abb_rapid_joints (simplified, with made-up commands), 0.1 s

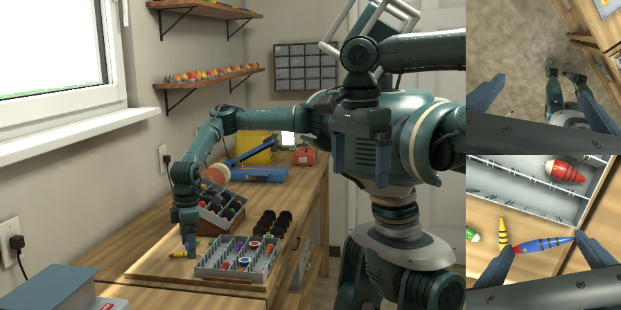R joints 92 42 -111 92 -90 71 57, 495 -222 83, 1 0 -100, 14 99 0, 91. L joints -5 127 31 122 -46 88 -137, 314 274 376, 0 0 -100, 0 -100 0, 110. Torso joints 491. Base. Camera 831 946 603, -37 -90 -22, -92 39 -5
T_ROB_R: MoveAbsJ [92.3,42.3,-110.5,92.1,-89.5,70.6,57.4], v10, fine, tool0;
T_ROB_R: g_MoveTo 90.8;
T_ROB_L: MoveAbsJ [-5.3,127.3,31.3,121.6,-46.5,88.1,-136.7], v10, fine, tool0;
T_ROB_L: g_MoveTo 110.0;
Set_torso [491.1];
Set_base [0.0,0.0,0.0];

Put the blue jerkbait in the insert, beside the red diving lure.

T_ROB_R: MoveAbsJ [93.9,43.7,-112.5,99.3,-90.5,69.8,80.5], v300, fine, tool0;
T_ROB_R: g_MoveTo 81.0;
T_ROB_L: MoveAbsJ [-5.3,127.5,31.5,121.4,-46.3,88.3,-136.8], v30, fine, tool0;
Set_torso [489.1];
Set_base [0.1,0.0,0.0];
